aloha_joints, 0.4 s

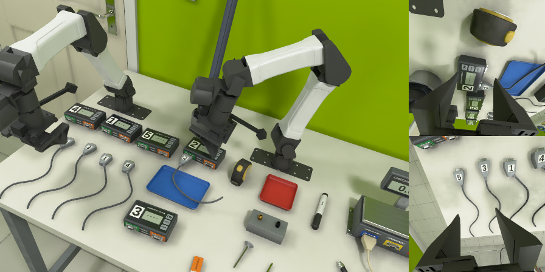R joints 2 30 68 87 92 1, 398 -294 118, -9 -4 -99, -2 100 -4, 75. L joints 60 -14 125 58 83 -34, 172 117 79, -1 -21 -98, 100 -7 0, 75. Camera 891 308 751, -72 -25 -65, -40 91 10
[1.043, -0.242, 2.189, 1.015, 1.454, -0.592, 1.00, 0.034, 0.530, 1.183, 1.522, 1.609, 0.020, 1.00]

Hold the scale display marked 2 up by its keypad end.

[1.061, -0.242, 2.200, 0.995, 1.454, -0.600, 1.00, 0.034, 0.530, 1.183, 1.522, 1.609, 0.020, 1.00]
